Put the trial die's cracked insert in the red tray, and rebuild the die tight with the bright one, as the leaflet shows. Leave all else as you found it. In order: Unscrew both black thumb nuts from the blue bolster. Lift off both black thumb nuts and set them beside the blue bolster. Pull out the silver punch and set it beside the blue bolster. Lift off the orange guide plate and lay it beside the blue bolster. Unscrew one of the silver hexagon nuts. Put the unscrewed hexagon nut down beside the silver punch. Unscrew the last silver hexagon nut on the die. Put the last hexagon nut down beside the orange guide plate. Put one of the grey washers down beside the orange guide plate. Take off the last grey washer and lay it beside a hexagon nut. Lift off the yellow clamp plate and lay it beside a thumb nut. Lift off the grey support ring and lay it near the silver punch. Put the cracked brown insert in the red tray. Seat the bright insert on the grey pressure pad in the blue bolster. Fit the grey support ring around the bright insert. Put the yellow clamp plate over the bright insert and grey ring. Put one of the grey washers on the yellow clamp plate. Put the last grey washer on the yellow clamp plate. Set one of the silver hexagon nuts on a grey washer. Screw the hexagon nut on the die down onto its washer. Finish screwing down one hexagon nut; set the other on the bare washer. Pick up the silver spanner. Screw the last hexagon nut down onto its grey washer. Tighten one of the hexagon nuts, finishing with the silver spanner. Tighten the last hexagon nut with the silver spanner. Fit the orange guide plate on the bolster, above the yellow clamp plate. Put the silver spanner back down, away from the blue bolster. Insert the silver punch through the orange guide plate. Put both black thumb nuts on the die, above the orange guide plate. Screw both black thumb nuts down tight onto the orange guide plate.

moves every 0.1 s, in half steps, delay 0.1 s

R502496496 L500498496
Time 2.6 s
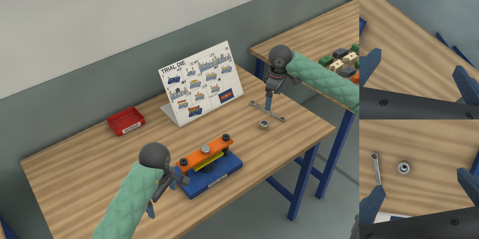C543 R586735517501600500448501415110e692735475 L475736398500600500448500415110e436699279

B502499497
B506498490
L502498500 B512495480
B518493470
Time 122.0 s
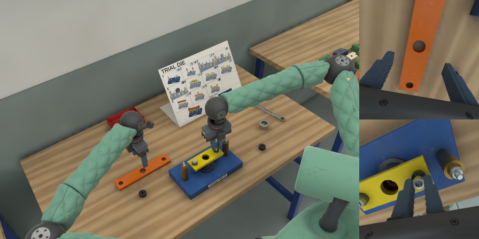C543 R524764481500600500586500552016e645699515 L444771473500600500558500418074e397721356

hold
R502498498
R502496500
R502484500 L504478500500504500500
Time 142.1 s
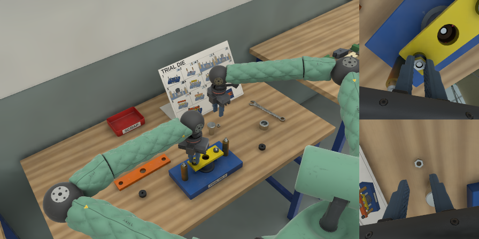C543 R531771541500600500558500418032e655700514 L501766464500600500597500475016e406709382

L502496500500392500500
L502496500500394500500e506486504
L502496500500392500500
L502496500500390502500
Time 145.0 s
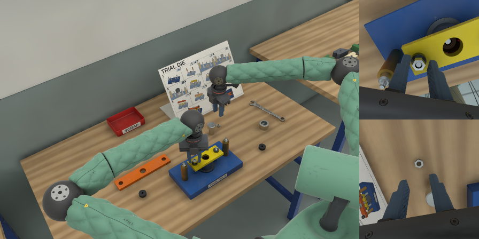C543 R531771541500600500558500418032e655700514 L501765465500600500600500491027e407708382

L502496498502610500500
L500498498502606500500e500522508
L500498498500608500500
L502496498500608500500e502518510
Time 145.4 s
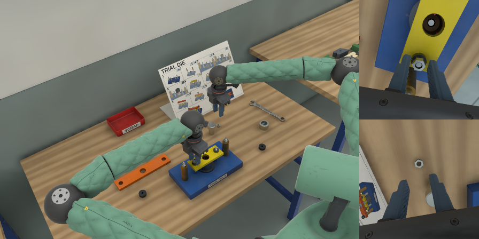C543 R531771541500600500558500418032e655700514 L501766465500600500561500421027e406712382

L502498500500608500500
L502496500500608500500
L502498498500608500500e502520510
L502498498500606500500
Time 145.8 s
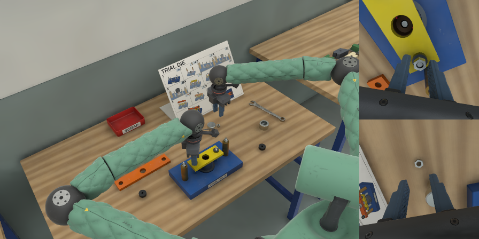C543 R532771541500600500558500418032e655700514 L501765465500600500482500402027e406716383

L502496498500610500500
L502498498500610500500e500522508
L502498498500610500500
L502498498502608500500e504514508
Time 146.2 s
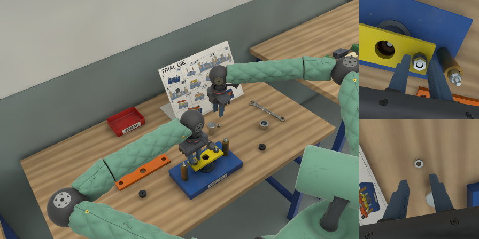C543 R531771541500600500558500418032e655700514 L501765465501600500415500447027e405719384

L502498500502608500500
L500496498500584502473
L502496498500538502500
L502498498
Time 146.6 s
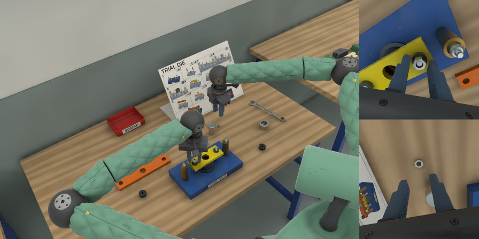C543 R532771541500600500558500418032e655700514 L501765465500600500402500519027e405722384

L502498498500500500500
L502498498500476500500
L502498498500430500500e500498502
L502498498500402500500
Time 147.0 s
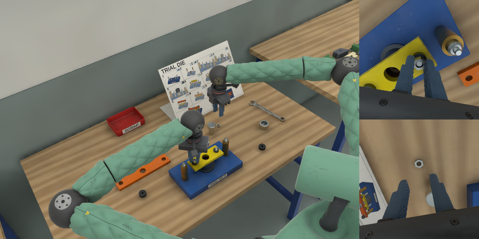C543 R531771541500600500558500418032e655700514 L501765465500600500401500516016e405722384

L502498498500392500500e502490502
L502498498500390498500
L502498498500392500500e502490502
L502498498500394500500
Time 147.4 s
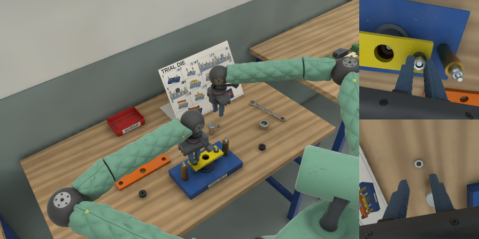C543 R531771541500600500558500418032e655700514 L501765465500600500419500441016e405719384

L504498498500392500500e502488502
L504498500500390500500
L504498500500390500500
L504498500500390500500e502488502
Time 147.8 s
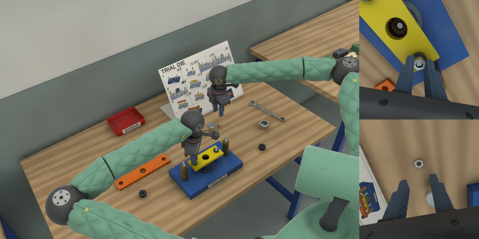C543 R531771541500600500558500418032e655700514 L501765464500600500488500401016e406715383

L504498500502390500500
L504498500502390500500
L504498500500392500500e504488504
L504498500500390500500
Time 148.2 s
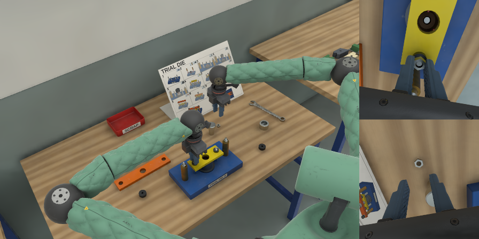C543 R531771541500600500558500418032e655700514 L501765464500600500566500425016e406712382

L504498500502390500500
L502498500502394500500e506488504
L502498500500392500500
L502498500500392500500
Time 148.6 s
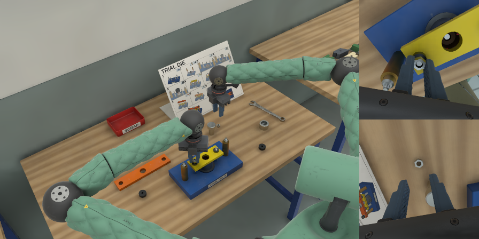C543 R531771541500600500558500418032e655700514 L501765464500600500600500498016e407707382

L502498500500390500500e508486506
L502498500500390500500
L502498500500394502500
L502498500500394502500e508484508
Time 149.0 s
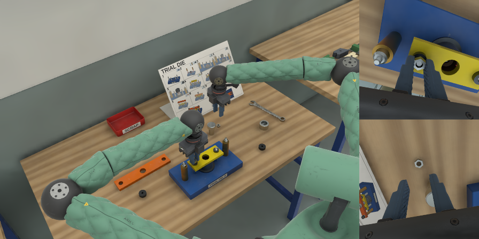C543 R532771541500600500558500418032e655700514 L501765464501600500568500573016e407704381

L502498500500390500500
L502498500500390500500e508484506
L502498500500408500500
L502498500500452500500
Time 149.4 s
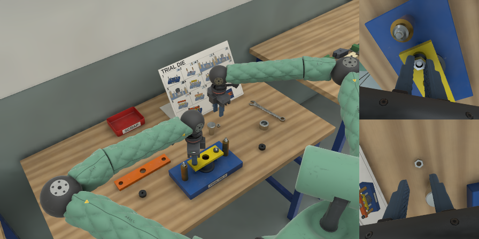C543 R531771541500600500558500418032e655700514 L501765464500600500493500600016e408699380

hold
hold
L502498498500500500500
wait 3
L502498498500500500511
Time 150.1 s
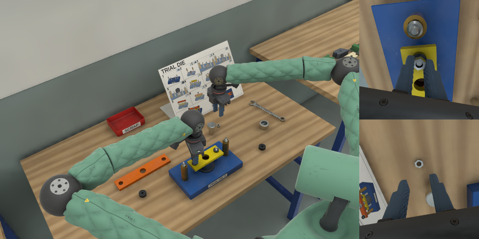C543 R532771541500600500558500418032e655700514 L501765464500600500471500596016e409698380

hold
hold
hold
hold
L502496500500530500500
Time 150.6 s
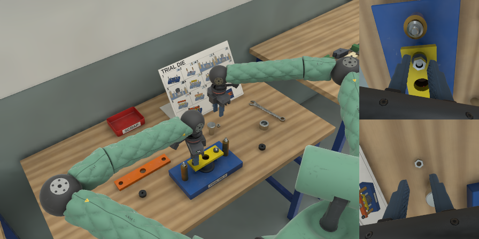C543 R532771541500600500558500418032e655700514 L501765464500600500471500596027e409698380

L502496500500574500500
L500498498500602500500e498524510
L500500498500608500500
L502496498502608500500
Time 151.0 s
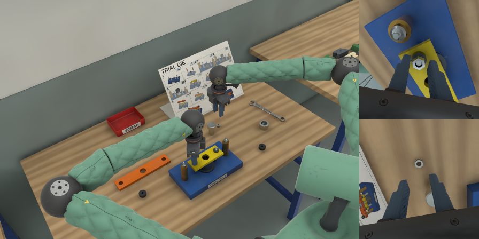C543 R532771541500600500558500418032e655700514 L501765464500600500518500598027e408701381

L502496498502608500500e498526510
L500498498500606500500
L502498500500608500500e499522512
L502498500500610500500
